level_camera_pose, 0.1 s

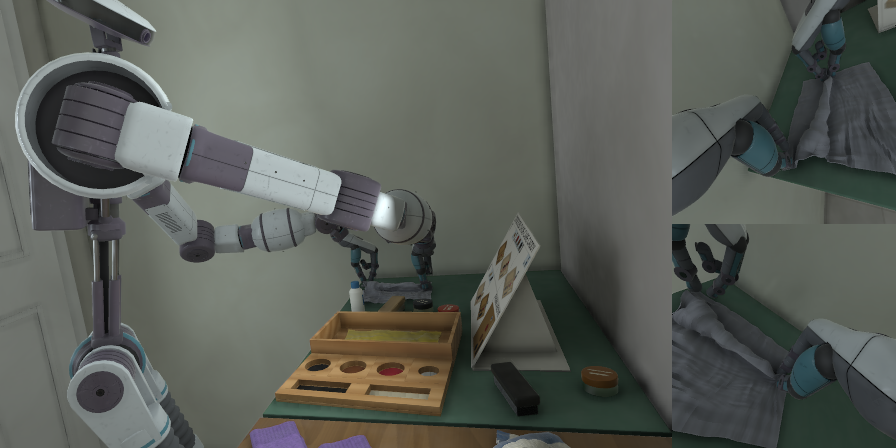R 235 450 1444, 2 100 -1, 28 0 96, 0, tips 20 47 153, 26 65 155, 9 56 79. L 53 435 1563, -1 100 0, -96 -1 -29, 0, tips 21 -45 153, 24 -72 155, 9 -54 93. Base. Camera 475, -2 15 99, 99 13 0
R559612611502600499528500596000t500500500i500500500m500500500 L513609641499600500404499471000t500500500i500500500m500500500 B500500500

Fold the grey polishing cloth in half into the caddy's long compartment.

R559613611502600499528500596000t503512496i502485494 L514614642500600500404500471000i500501500m500500501
